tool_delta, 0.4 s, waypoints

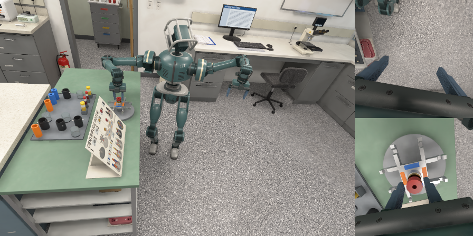R -321 900 1196, 0 100 0, 100 0 8, 44. L 521 749 1166, 0 100 0, 100 0 -9, 110. Base. Camera 1034, 9 65 75, 99 -13 0

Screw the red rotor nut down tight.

R500500500500500479500 L500500500 B500500500
